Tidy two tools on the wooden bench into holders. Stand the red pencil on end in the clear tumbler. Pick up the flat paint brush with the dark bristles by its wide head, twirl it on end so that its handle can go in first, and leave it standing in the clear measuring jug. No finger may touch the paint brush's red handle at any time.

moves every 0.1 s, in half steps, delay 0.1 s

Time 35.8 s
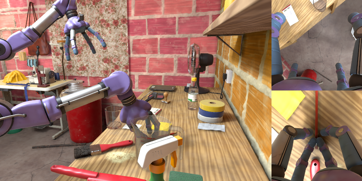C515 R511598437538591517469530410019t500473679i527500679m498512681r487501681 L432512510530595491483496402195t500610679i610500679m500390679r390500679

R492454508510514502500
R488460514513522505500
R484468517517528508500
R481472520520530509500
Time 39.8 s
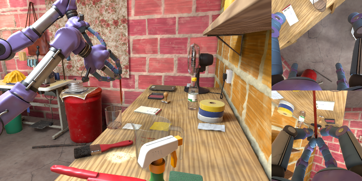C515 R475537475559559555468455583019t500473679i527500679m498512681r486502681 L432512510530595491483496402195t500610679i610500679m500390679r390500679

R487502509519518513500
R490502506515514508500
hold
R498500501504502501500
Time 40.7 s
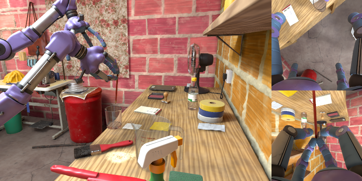C515 R473537477562556555482441579019t500473679i527500679m498512681r486502681 L432512510530595491483496402195t500610679i610500679m500390679r390500679

R501550504502502509500
R503560505502500507500
R503568505501500504500
R505566505
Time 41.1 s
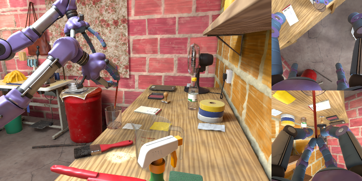C515 R473548478559559555487439578019t500473679i527500679m498512681r486502681 L432512510530595491483496402195t500610679i610500679m500390679r390500679

R503560505
R505552503
R503544503
R501532502
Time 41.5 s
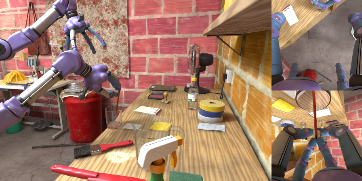C515 R474561479559559555487439578019t500473679i527500679m498512681r486502681 L432512510530595491483496402195t500610679i610500679m500390679r390500679

R500520500
R500514500
R502508500
hold
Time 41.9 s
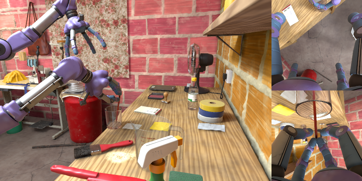C515 R474565479559559555487439578019t500473679i527500679m498512681r486502681 L432512510530595491483496402195t500610679i610500679m500390679r390500679

hold
hold
Rm501498499r503499498
Rm500499500r501500500
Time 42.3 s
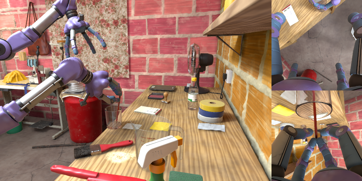C515 R475565479559559555487439578019t500473679i527500679m499512681r487502681 L432512510530595491483496402195t500610679i610500679m500390679r390500679

Rt500498500i502500500m500502500r498500500
Rt500497500i503500500m499504500r495501500
Rt500501500i501500500
Rt500503500i496500500m500506500r494500500
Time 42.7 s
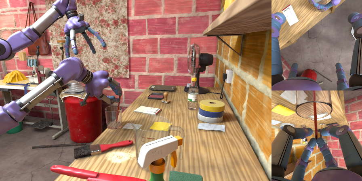C515 R475565479559559555487439578024t500471679i529500678m499514680r484502680 L432512510530595491483496402195t500610679i610500679m500390679r390500679

Rm501512499r490499499
Rt500502500m501510499r492499499
hold
Rr498499500
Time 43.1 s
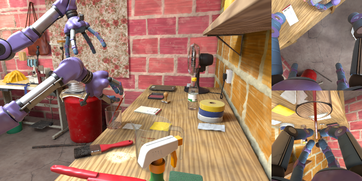C515 R475565479559559555487439578030t500475679i525500678m499524679r476501679 L432512510530595491483496402195t500610679i610500679m500390679r390500679

hold
hold
R491486494t500489500i512500501m501511500r489500500
R485470486t500478500i524500501m501523500r477500500
R479458478498498500500t500472500i531500501m500530500r470500500
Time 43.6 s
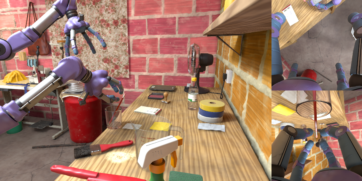C515 R473562478559559555487439578049t500465679i533500679m500533679r467500679 L432512510530595491483495402195t500610679i610500679m500390679r390500679

R477456476497496497500t500478500i524500500m500524500r476500500
R479468474489492493500
R486482474483486492500
R490496475480482489500
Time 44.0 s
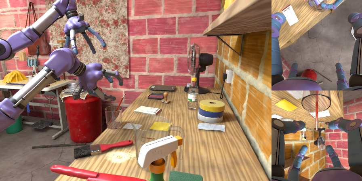C515 R469555472558560555479446581093t500444679i557500679m500557679r444500679 L432512510530595490483495402195t500610679i610500679m500390679r390500679

R492504475477478486500
R494510476475476484500
R496512476475476484500
R494512476475476484500
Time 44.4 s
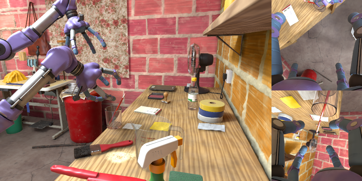C515 R467557467556563554460464584094t500443679i557500679m500557679r443500679 L432512510530595491483496402195t500610679i610500679m500390679r390500679

R491510477475476484500
R494510476475476486500
R494510476475476486500
R494510476475476484500
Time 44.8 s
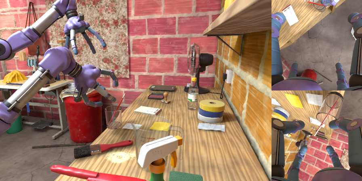C515 R465559462554566552442485580094t500443679i557500679m500557679r443500679 L432512510530595491483495402195t500610679i610500679m500390679r390500679

R494510476475476484500
R494510476475476486500
R494510476475476486500
R494512474475476486500
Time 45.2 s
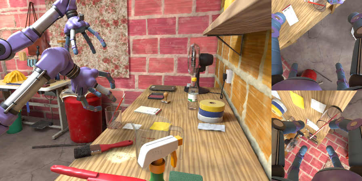C515 R464561457553569549428506569094t500443679i557500679m500557679r443500679 L432512510530595491483495402195t500610679i610500679m500390679r390500679

R494510474475476484500
R496510476475476484500
R494510476475476486500
R494510474475476486500
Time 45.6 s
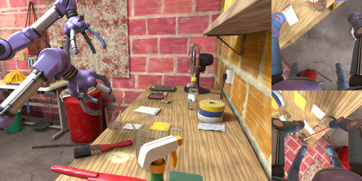C515 R463563451553572545419527552094t500443679i557500679m500557679r443500679 L432512510530595491483495402195t500610679i610500679m500390679r390500679

R494510474475476486500
R494510476477476486500
R496510476477476486500
R496510474475476486500
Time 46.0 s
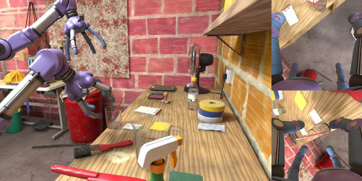C515 R461565446553574542415543531094t500443679i557500679m500557679r443500679 L432512510530595491483495402195t500610679i610500679m500390679r390500679

R494508474475474486500
R494508476475474486500
R494510474474476488500
R494510474474476488500
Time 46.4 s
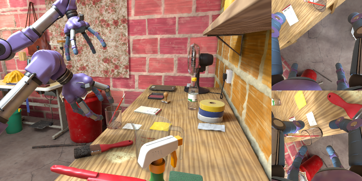C515 R460567440553576538417556506094t500443679i557500679m500557679r443500679 L432512510530595491483495402195t500610679i610500679m500390679r390500679

R496508474477476486500
R496508476477476486500
R494508476474474488500
R494508474474474488500
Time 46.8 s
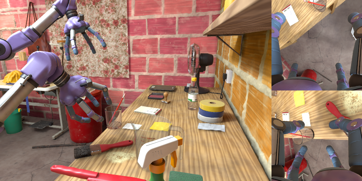C515 R459569435554577534424562480094t500443679i557500679m500557679r443500679 L432512510530595491483495402195t500610679i610500679m500390679r390500679

R496508474474476488500
R496508474474476488500
R494508476474476488500
R494508474474476488500
